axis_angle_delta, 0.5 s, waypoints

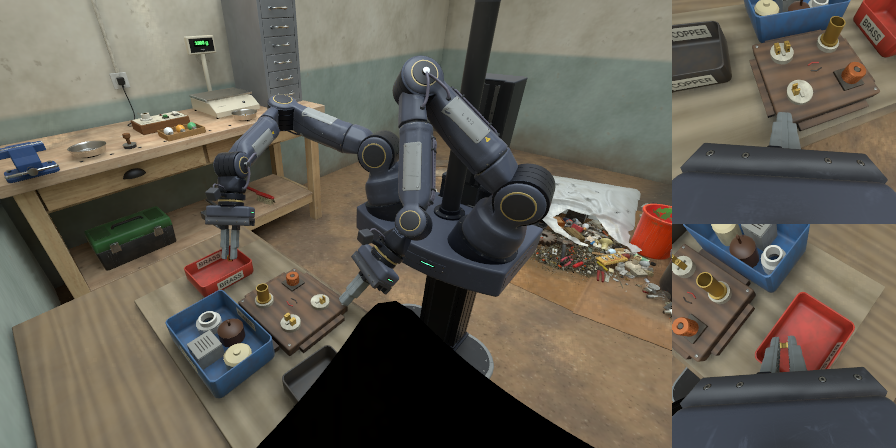R 536 -294 79, 41 34 -84, 64 -77 0, 11. L 424 4 49, 63 -28 -72, -40 -91 0, 0. Base. Camera 816 380 591, -59 -60 -54, -71 71 -2

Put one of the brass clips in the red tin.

right position: 0.4 0.1 -4.5; rotation: 0.61 0.70 0.39 0.2; gripper: 2.6
left position: 0.0 -0.1 -0.6; rotation: 0.42 0.89 -0.17 0.9
base: 0.0 0.0 0.0
